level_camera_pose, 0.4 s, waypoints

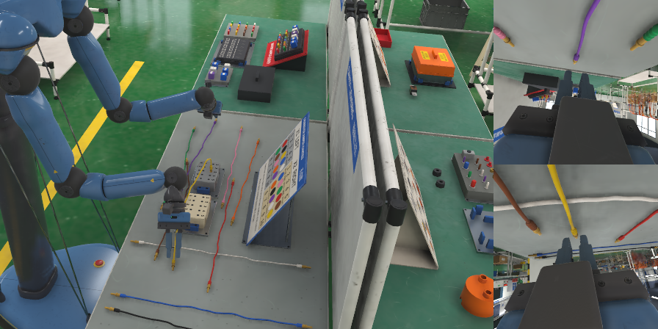R -151 1153 1208, 4 77 -64, 100 0 6, 16. L -74 1130 2027, 13 71 70, -98 0 19, 16. Base. Camera 1189, 3 56 83, 100 -6 0
R462788552504577436600500506016 L481782757513571570402500519016 B500500500

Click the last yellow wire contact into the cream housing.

R462793552504577436600500506016 L481782757513571570402500519015
